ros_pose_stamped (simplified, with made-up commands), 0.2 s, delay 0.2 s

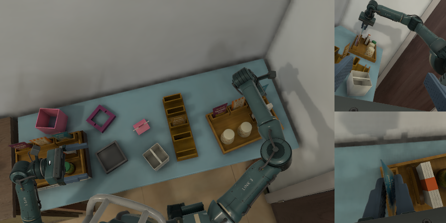R 512 -605 127, 3 -51 -86, -99 -15 5, 14. L 356 104 288, -3 -100 -7, -95 1 32, 110. Base. Camera 89 -195 1236, 36 -1 -93, -23 -97 -7
right_pose: {position: {x: 0.5119, y: -0.6048, z: 0.1266}, orientation: {x: 0.735, y: -0.624, z: 0.185, w: 0.193}}
right_gripper: {position: 0.0141}
left_pose: {position: {x: 0.3562, y: 0.1035, z: 0.2884}, orientation: {x: 0.586, y: -0.437, z: 0.389, w: 0.560}}
left_gripper: {position: 0.1100}
base: {forward: 0.0000, left: 0.0000, turn_left: 0.000}

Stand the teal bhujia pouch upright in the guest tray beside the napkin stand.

right_pose: {position: {x: 0.5146, y: -0.6032, z: 0.1108}, orientation: {x: 0.735, y: -0.625, z: 0.184, w: 0.189}}
right_gripper: {position: 0.0132}
base: {forward: -0.0002, left: 0.0000, turn_left: 0.000}
